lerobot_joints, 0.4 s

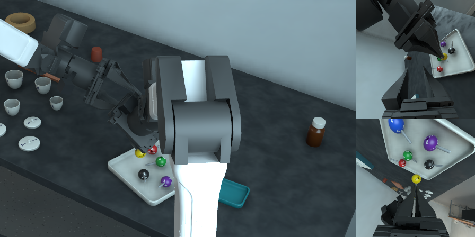R joints 28 20 114 4 70 -46, 458 -52 75, 39 60 -70, -92 25 -30, 3. L joints 18 42 93 -9 34 85, 502 -20 144, 17 -93 -33, -48 21 -85, 38. Camera -386 -380 852, 76 22 -61, 34 -94 8
{"right_j1.pos": 28.5, "right_j2.pos": 20.3, "right_j3.pos": 114.2, "right_j4.pos": 3.9, "right_j5.pos": 70.0, "right_j6.pos": -45.8, "right_grip.pos": 4, "left_j1.pos": 18.3, "left_j2.pos": 42.3, "left_j3.pos": 92.6, "left_j4.pos": -9.2, "left_j5.pos": 34.2, "left_j6.pos": 85.2, "left_grip.pos": 50}

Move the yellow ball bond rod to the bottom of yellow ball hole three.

{"right_j1.pos": 19.8, "right_j2.pos": 21.4, "right_j3.pos": 112.0, "right_j4.pos": 2.9, "right_j5.pos": 61.0, "right_j6.pos": -8.5, "right_grip.pos": 0, "left_j1.pos": 18.9, "left_j2.pos": 43.1, "left_j3.pos": 92.2, "left_j4.pos": -9.5, "left_j5.pos": 33.4, "left_j6.pos": 84.8, "left_grip.pos": 50}
